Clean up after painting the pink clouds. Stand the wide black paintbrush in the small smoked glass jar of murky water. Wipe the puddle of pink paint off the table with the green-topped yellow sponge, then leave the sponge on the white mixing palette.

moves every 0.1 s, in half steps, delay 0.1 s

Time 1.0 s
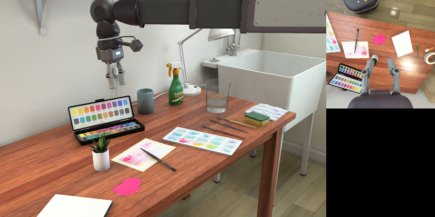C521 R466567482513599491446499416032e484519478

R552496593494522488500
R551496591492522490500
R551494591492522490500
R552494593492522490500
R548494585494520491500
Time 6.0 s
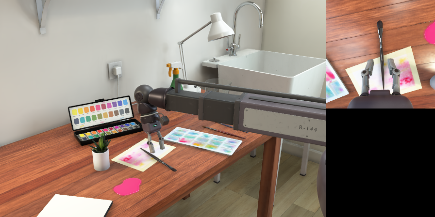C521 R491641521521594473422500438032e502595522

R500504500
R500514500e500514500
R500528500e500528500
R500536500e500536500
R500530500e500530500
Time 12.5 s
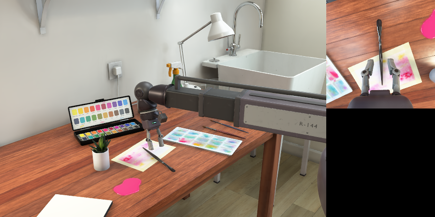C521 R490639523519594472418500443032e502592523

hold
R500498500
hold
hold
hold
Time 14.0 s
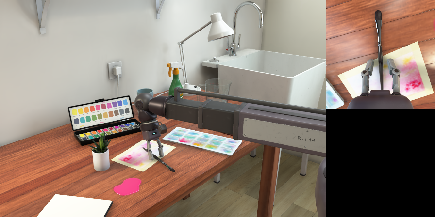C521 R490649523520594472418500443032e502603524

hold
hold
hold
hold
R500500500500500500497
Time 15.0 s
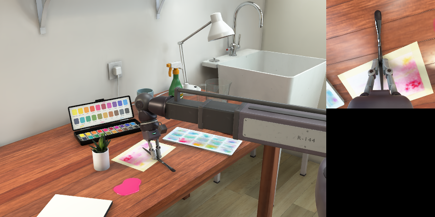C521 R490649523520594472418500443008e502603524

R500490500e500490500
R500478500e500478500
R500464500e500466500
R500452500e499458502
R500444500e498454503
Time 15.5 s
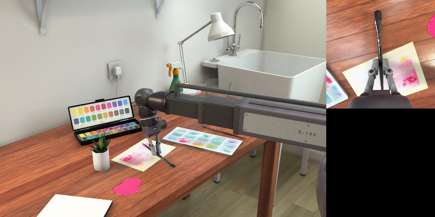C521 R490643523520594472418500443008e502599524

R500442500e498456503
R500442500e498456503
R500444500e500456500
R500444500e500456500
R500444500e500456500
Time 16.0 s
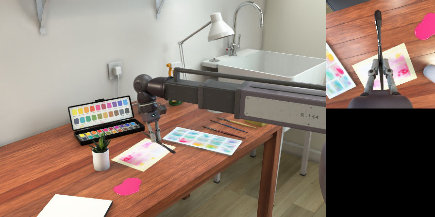C521 R490630523520593471418500443008e502586524

R500444500e500456500
R500446500e500456500
R500444500e500456500
R500444500e500456500
R500444500e499456502
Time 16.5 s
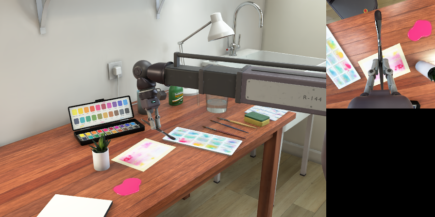C521 R490618523520593471418500443008e502573524

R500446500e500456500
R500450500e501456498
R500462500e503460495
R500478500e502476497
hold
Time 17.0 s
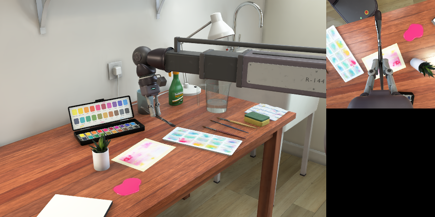C521 R490606523520594472418500443008e502561524

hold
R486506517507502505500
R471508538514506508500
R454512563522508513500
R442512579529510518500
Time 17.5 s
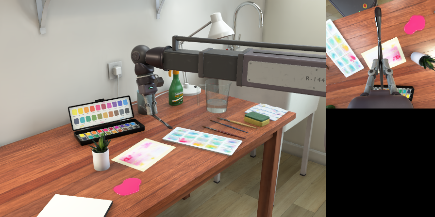C521 R486608528515596478416501445004e501561525

R439510584531508519507
R459504555521504512500
R486500520509502504500
hold
hold
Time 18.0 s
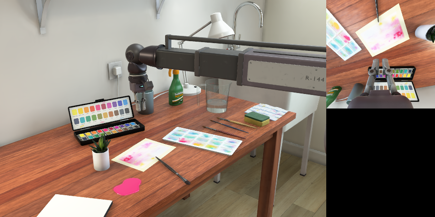C521 R476609542505600495414502450007e495560531

hold
hold
R511498484496502499525
R524498463492504497500
R538498439489504495500
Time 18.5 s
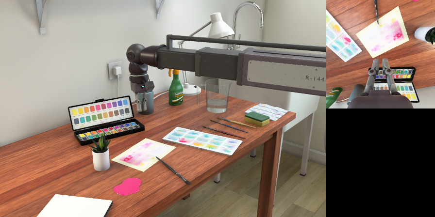C521 R478609540505600494413501450009e496560530

R548498424485504494500
R552496419485506494500
R553494417483504493500
R553492417484504491500
R550492421484504491500
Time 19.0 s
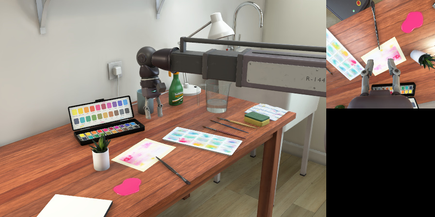C521 R490608519510597480411500454032e506560518

R544492430486502492500
R536492445489500495500
R525494461492500494500
R517496475
R508500489497500498500
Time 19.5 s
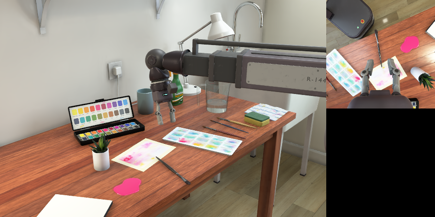C521 R500606503515594470410500455032e515560507

R502500497
hold
hold
R500500500
R500506500e503506500
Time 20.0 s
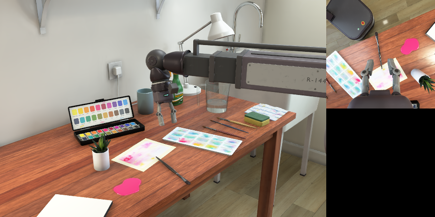C521 R500606502516594469410500455032e515560506

R500518500e502518501
R500534500e502532501
R500546500e501542498
R500556500e502546497
R500558500e503544495
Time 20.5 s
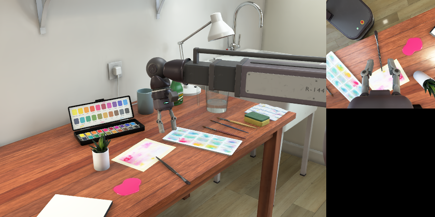C521 R500614502515594470410500455032e515567506

R500556500e502544497
R500556500e501544498
R500554500e500544500
R500554500e500544500
R499556502e500544500
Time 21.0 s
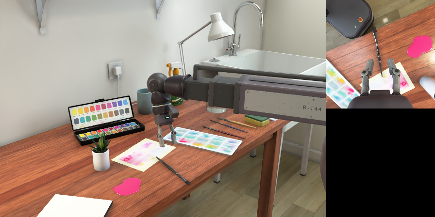C521 R500627502515594470411500455032e516579506

R499556502e501544498
R500554500e501544498
R500550500e502544501
R500542500e499544504
R500526500e500528503
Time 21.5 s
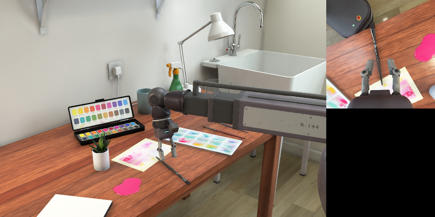C521 R500639502515594470410500455032e515592506

hold
hold
hold
hold
R503500502500494500500
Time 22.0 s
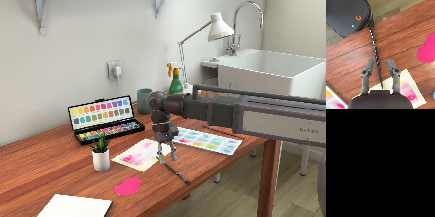C521 R500641502516594469410500455032e515595506

R508500506502488501500
R510500507502488501500
R508500506500490500500
R505500503500494500500
hold
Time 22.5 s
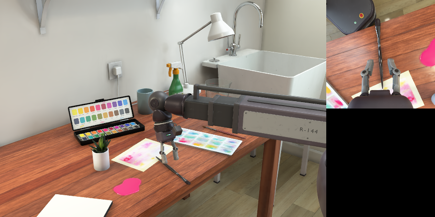C521 R502641503518594471415500448032e516595506

hold
hold
R497504500
R498518499e499518502
R500532500e500532500
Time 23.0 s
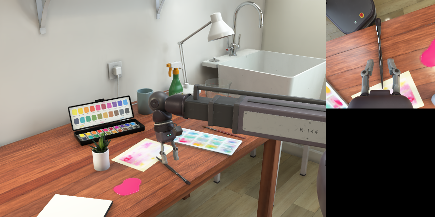C521 R502642504518594471415500448032e516595506

R500538500e502538501
R500532500e500532500
R500516500e500518500
hold
hold
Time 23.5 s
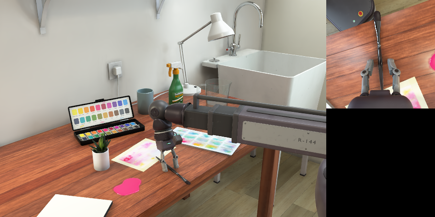C521 R502649503518594471415500448032e516603506

R500500500500500500476
hold
hold
hold
hold
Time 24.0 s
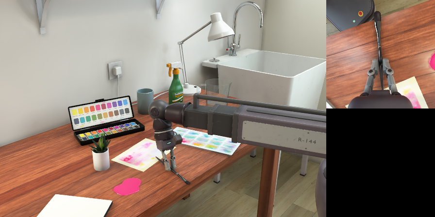C521 R502649504518594471415500448009e516603506

hold
hold
R500500500500500500497
hold
hold
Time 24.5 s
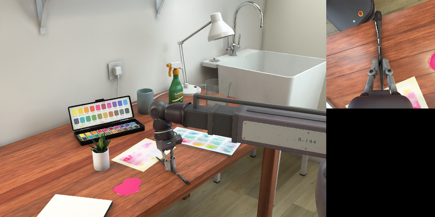C521 R502649504518594471415500448009e516603506

hold
hold
R500498500
R500490500e500490500
R500478500e500478500
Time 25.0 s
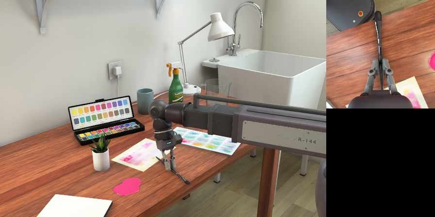C521 R502649504518594471415500448008e516603506

R500466500e500466500
R500456500e499460502
R500446500e498456503
R500440500e497456505
R500444500e498456503
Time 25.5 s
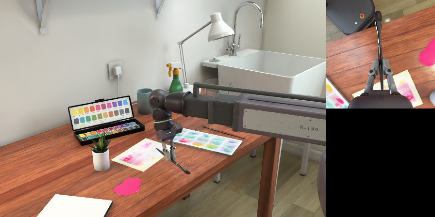C521 R502638503518594470415500448008e516594507

R500444500e499456502
R500446500e500456500
R500444500e499456502
R500444500e499456502
R500444500e499456502
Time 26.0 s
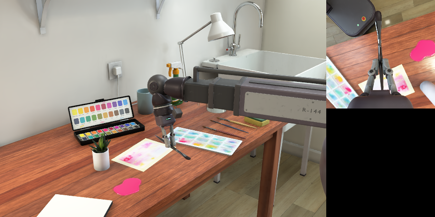C521 R502626503518594470415500448008e516581507

R500442500e499456502
R500444500e499456502
R500444500e499456502
R500446500e500456500
R500446500e500456500
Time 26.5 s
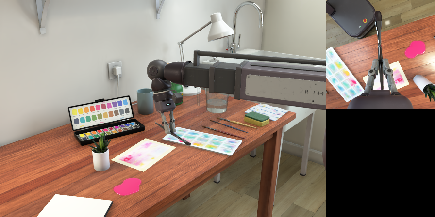C521 R502613504518594470415500448008e516569507

R500452500e501456498
R500462500e502462497
R500478500e501478498
hold
hold
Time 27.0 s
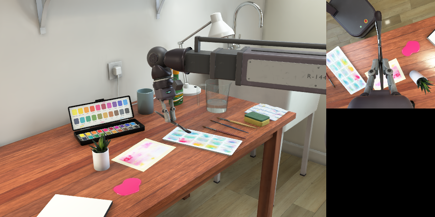C521 R502604504518594471415500448008e516558506

R485504519504502505500
R470506540509504508500
R454510563515506513500
R442510579520506517500
R435508589523506516500
